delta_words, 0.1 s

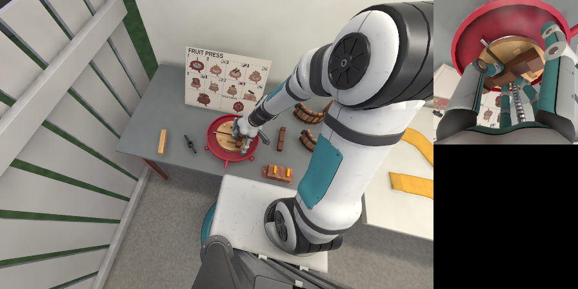R 112 736 401, -25 96 13, -94 -27 21, 23, tips 0 -20 146, 89 -29 145, 13 15 146, -12 15 147, -89 -29 145. Base. Camera 843, 0 91 42, 100 0 0

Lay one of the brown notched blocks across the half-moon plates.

R down 5 near 1 close 15t500518490i500500500m503490496r498489496l500500500 B500500500
